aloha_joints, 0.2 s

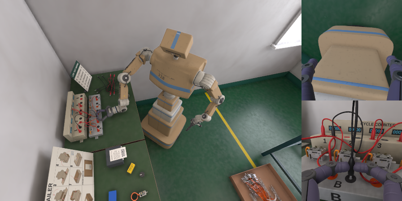R joints 80 8 -138 55 -42 -73 -89, 647 -352 858, 86 -51 -4, -51 -86 0, 4, tips 0 -11 129, 0 10 129. L joints -32 28 -7 85 -44 -37 -122, 26 314 501, -13 -23 -96, 99 7 -15, 126, tips 0 75 146, 0 -74 147. Torso joints 447. Base. Camera 887 354 1890, -51 -33 -80, -57 82 2
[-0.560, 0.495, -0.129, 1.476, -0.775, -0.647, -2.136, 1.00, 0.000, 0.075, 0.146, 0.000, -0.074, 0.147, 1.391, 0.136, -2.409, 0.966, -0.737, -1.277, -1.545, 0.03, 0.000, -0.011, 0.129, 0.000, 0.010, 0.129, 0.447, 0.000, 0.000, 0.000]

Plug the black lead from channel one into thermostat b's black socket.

[-0.560, 0.495, -0.129, 1.476, -0.775, -0.647, -2.136, 1.00, 0.000, 0.075, 0.146, 0.000, -0.074, 0.147, 1.390, 0.134, -2.413, 0.962, -0.733, -1.272, -1.546, 0.00, 0.000, 0.002, 0.121, 0.000, -0.013, 0.112, 0.447, 0.000, 0.000, 0.000]
